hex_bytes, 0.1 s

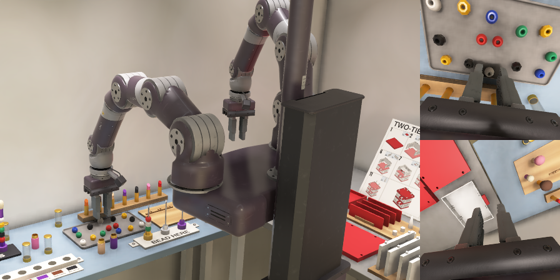R 122 661 1965, 0 100 -1, -93 0 -38, 26. L -288 859 1757, 1 100 0, -79 0 -61, 26. Base. Camera 902, 2 33 94, 100 -5 0

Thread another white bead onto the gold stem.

800800800800800800B9F7FE801849800800800B92800800800
